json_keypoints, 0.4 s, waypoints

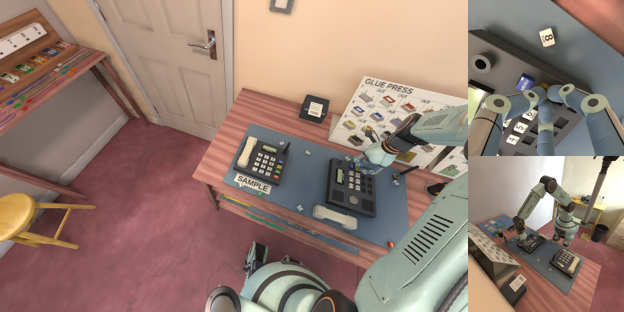R 519 -143 865, 0 0 -100, 5 -100 0, 6, tips 0 -9 147, 10 5 147, -12 6 147. Base. Camera 33 235 1508, 44 18 -88, 38 -92 0
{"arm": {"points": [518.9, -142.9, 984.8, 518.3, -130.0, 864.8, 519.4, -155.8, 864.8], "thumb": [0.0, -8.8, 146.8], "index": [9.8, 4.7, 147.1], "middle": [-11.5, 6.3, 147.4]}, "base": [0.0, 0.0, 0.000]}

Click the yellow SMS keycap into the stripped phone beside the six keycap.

{"arm": {"points": [510.7, -136.8, 1005.1, 508.8, -114.1, 885.1, 512.1, -159.2, 885.1], "thumb": [0.0, -23.1, 146.6], "index": [19.7, 11.6, 146.3], "middle": [-20.1, 11.2, 146.5]}, "base": [0.0, -0.1, 0.000]}
